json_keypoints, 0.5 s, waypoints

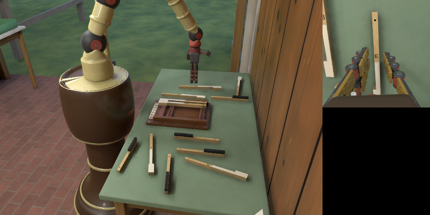R 454 387 889, 0 -1 -100, -23 97 -1, 31. Base. Camera 832 -1145 1640, -31 80 -52, 94 35 -3
{"arm": {"points": [454.4, 388.0, 1009.2, 459.6, 362.3, 889.4, 448.2, 411.6, 889.0]}, "base": [0.0, 0.0, 0.000]}

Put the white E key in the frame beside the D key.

{"arm": {"points": [454.0, 387.2, 966.6, 459.4, 362.4, 846.6, 448.1, 411.8, 846.6]}, "base": [0.0, 0.1, 0.000]}
